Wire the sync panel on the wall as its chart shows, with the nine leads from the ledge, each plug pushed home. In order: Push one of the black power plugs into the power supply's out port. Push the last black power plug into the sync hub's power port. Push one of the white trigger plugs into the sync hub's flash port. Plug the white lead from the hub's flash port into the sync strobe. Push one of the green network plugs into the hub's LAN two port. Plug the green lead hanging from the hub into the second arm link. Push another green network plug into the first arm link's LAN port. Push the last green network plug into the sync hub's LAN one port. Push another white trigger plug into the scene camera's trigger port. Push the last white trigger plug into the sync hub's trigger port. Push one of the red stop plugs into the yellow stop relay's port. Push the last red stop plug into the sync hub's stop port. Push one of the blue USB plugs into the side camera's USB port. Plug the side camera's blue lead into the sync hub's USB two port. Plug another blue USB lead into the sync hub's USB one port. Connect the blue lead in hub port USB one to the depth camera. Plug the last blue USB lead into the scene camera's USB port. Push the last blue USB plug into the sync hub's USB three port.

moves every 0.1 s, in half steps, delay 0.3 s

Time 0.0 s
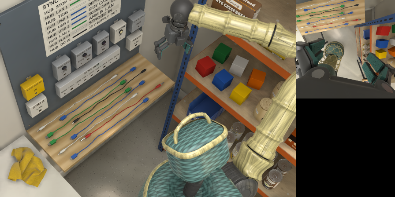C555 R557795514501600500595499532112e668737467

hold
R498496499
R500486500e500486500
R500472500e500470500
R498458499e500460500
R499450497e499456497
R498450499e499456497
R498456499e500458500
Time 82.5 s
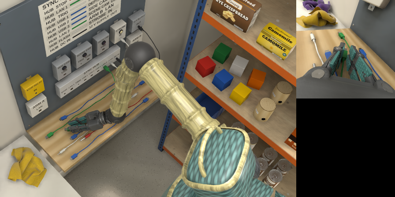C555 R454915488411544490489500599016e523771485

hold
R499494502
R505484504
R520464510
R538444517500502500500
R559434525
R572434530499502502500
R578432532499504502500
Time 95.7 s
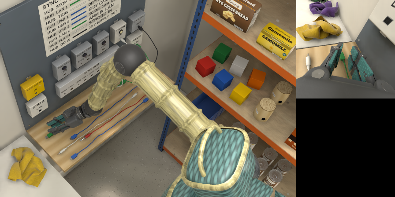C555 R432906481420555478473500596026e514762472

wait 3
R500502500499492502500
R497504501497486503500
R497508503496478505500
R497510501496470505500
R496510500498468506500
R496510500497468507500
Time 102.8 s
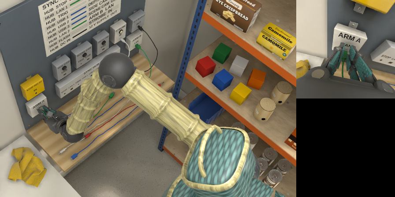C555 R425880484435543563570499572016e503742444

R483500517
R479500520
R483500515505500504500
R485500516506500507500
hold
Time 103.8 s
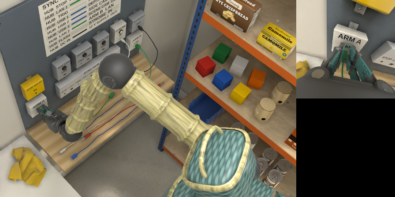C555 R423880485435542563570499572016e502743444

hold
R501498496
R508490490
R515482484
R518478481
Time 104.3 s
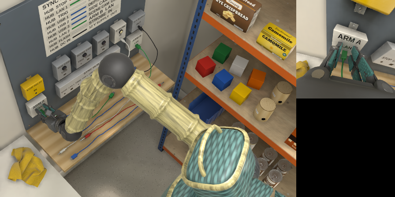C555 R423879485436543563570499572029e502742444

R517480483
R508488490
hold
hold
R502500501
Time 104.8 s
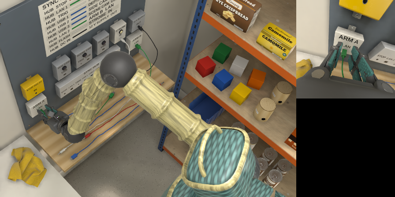C555 R427875482435543563569499572029e504737442

R504498500
R514498501
R530500505498500499497
R556506515497502497500
R580512527495506496500
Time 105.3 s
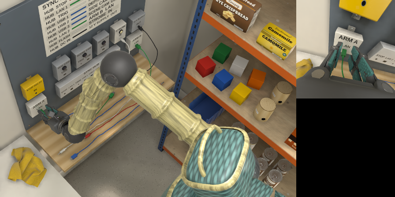C555 R427875481435543563570499572029e504737442

R589524537496510499500e526504549
R588536545496514499500
R585546552497518497500
R581548555497520497500
R581548557499522497500
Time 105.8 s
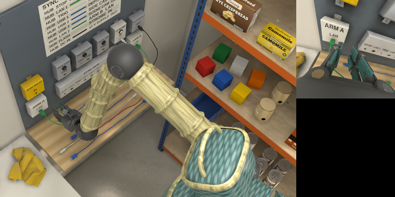C555 R444878487439546565572499569026e509735449

R577548560498524499500
R574550563498528499500
R573550567498530499500
R571546566496530499500
R572544569496532499500
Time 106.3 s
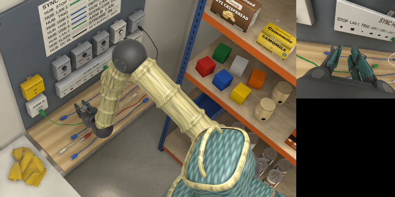C555 R464889500451548572583499556026e513744462

R570538573496532499500
R569532576496534499500
R560522573496534499500
R552512565496530499500e531512536
R535504548496520500500e525502525
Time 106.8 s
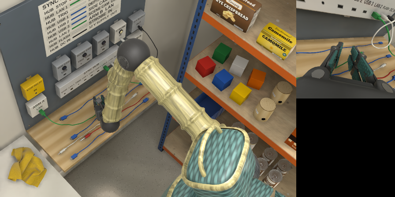C555 R483902519473551582595500531026e517755473

R520500527496512500500e515498512
R506498511
R501498503
R500498500
hold
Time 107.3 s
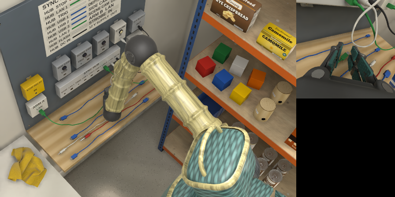C555 R497907536494554584600501506026e523757480

hold
R498500499502508501500
R497504501503516499500
R497506501505524498500
R497508503507530498500
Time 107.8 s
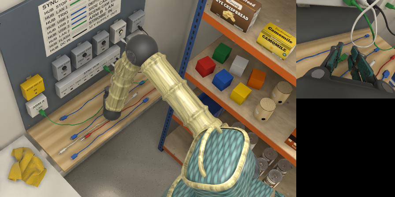C555 R497906537495555584600500506026e524757481

R497510501507534498500
R497510501507534498500
R497510503507534498500
R497510503507534498500
R497512501505532498500
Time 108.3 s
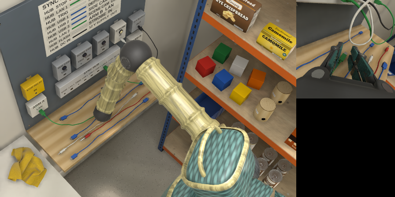C555 R496908538515551585598500483026e518763478

R497514501505526498500
R499516502504514500500
R499518502503506499500
R502516501
R500512500
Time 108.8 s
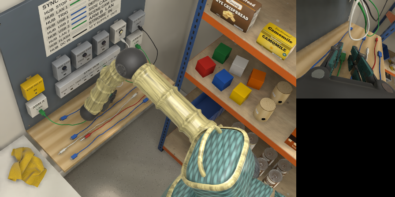C555 R496911538540546579589500455026e515774478

hold
R500502500
R500500500500498500474
hold
hold
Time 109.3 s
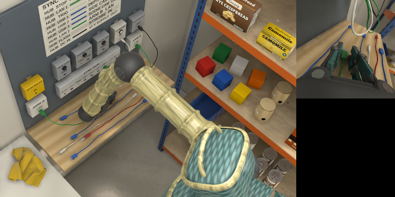C555 R496915539543545579588500452026e514778478

hold
hold
hold
R500494500
R499484497500498500500
R494474493500492500500
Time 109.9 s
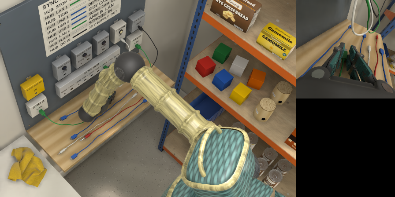C555 R496915539542545579588500453016e514778478

R486466486500484500500
R479468477500476500500
R474470473500468500500
R472474472500464500500
R470474473500464500500
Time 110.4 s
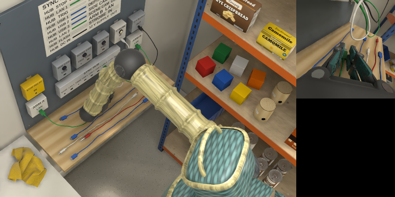C555 R494910538537545581591500459016e514773476

R470474473500464500500
R470472478500464500500
R468468479500464500500
R467464481500464500500
R465462480500464500500
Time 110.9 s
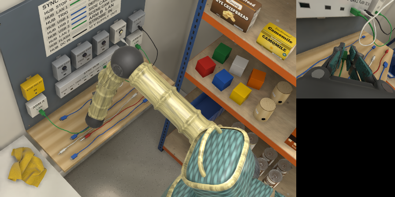C555 R486902529506545589600500493016e511761469

R464460477500464500500
R462460477500464500500
R460464476500464500500
R459464478500464500500
R459464478500464500500
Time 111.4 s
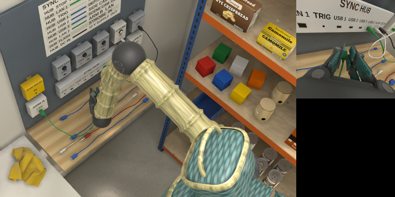C555 R477892524477545586596500526016e512750465

R459464478499462502500
R461466478499464502500
R466470482500468500500
R469474486500472500500
R478482491500480500500
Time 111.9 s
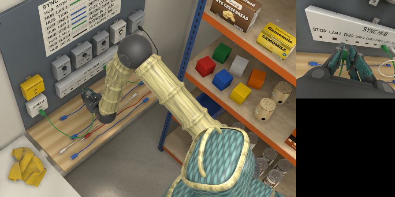C555 R465883517449545574582500557016e517740464

R486490497500488500500
hold
R496498500
R498498499500498500500
hold
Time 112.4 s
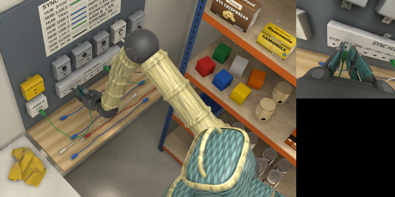C555 R460878514437545563571499571016e522735466

hold
hold
R497506501501500503500
R492510503503498503500
R492508505
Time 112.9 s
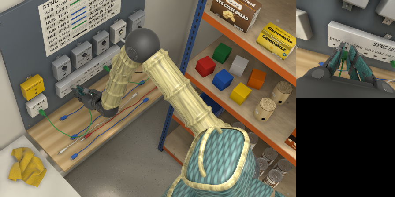C555 R459878514436545562569500572016e522735466

R493502506502500501500
R493498506
R493498506
R493498508
R491500507
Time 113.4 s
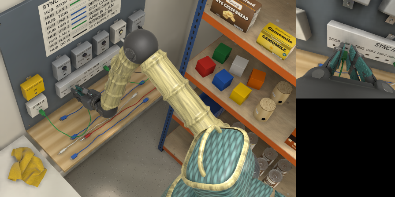C555 R458879516435543562569500572016e521738467

hold
hold
R497498501
hold
R497498503
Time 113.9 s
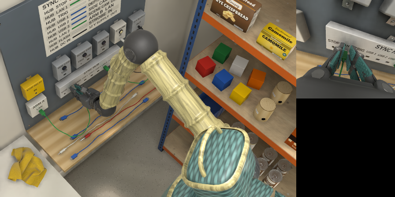C555 R456879517435543563569499572016e521738467

R493498506
R487500510501500503500
R483500515
R480500518503500503500
R483500515505500504500
R487498510506500507500
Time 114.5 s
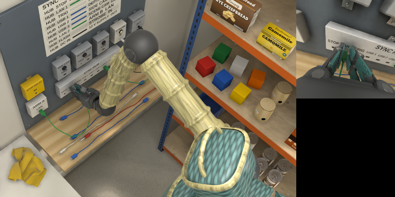C555 R456879518435544562569500572016e521738468

R487498510506500507500
hold
hold
R493500506503500503500
R499500502499500502513
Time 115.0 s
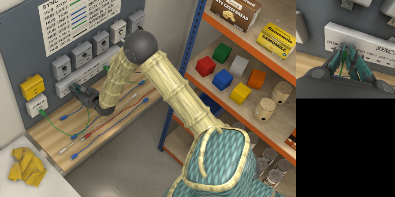C555 R455879518434542563569500572016e521739468

R500500500
hold
hold
R501498496
R507492492
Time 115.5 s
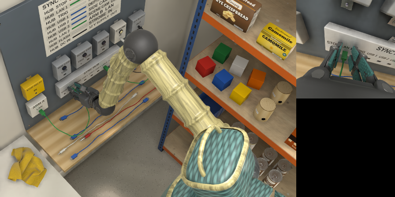C555 R455880519434542562569501572029e521739468

R517484485
R531474471
R545470455
R557472441
R563476437
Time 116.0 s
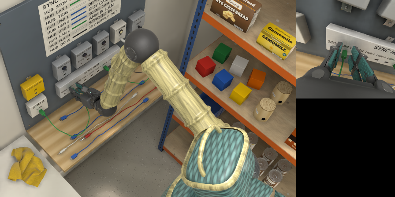C555 R458877516434542562569501572029e522737468

R553482448
R538488463
R519496479
R505500493
hold
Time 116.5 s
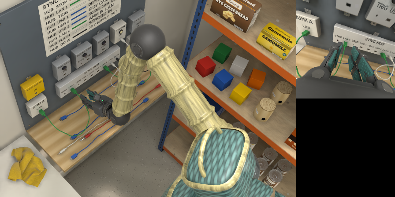C555 R472871502434542562569501572029e526728464

hold
R495500490501496498500
R489504479501488498500
R480508464499478497500
R474514451497470497492
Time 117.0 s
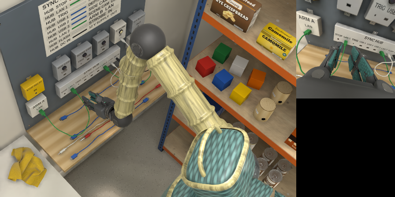C555 R474871500434542562569500573029e526727464

R472520444497464497500
R475526439497462497500
R475532437497460497500
R475536432497460497500
R473540432499460497500
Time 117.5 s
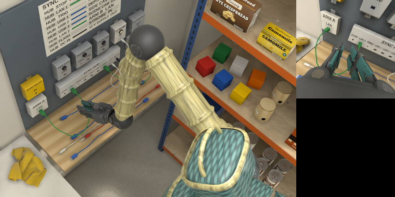C555 R468874490424544547552500585021e525729464

R474542430500460496500
R473548432500460496500
R471552437500460496500
R469560447500460496500
R467564457500462494500
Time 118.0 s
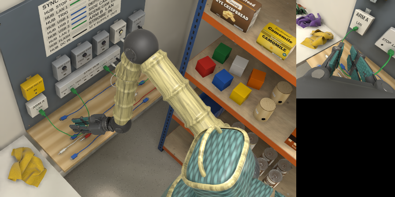C555 R461885471413548514515500599021e521736466

R467566474500464494500
R468562490500468494500
R477546499500478494500
R486526503500488496500
R495510502501494498500
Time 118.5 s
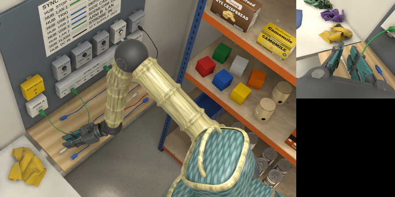C555 R453899460415552487484499599021e514750467

R497504501
hold
hold
hold
R500500500500494500500
